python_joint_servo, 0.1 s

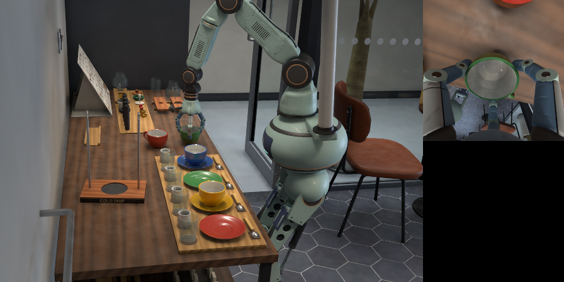R joints 19 38 118 5 19 68, 389 -144 53, -1 0 -100, -5 -100 0, 79, tips 0 -50 147, 40 22 146, -41 22 146. Torso joints 304. Base. Camera 499 1905 834, -9 -92 -37, -100 8 5
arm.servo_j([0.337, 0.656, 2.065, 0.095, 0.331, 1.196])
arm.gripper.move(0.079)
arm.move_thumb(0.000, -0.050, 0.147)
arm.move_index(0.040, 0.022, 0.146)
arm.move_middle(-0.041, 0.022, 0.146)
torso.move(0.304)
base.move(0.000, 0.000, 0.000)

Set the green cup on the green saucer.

arm.servo_j([0.312, 0.559, 2.095, 0.057, 0.393, 1.240])
arm.gripper.move(0.064)
arm.move_thumb(0.000, -0.040, 0.145)
arm.move_index(0.023, 0.013, 0.143)
arm.move_middle(-0.024, 0.014, 0.143)
